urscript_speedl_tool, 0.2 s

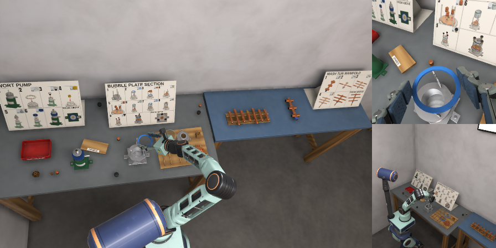R 28 1392 652, -63 66 42, 58 4 81, 79. Base. Camera 1598, 16 86 48, 98 -18 0

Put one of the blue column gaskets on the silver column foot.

speedl(in_tool([0.011, -0.102, 0.071, 0.59, 0.03, -0.64]), a=5)
rq_move(116)
set_base([0.000, 0.000, 0.00])
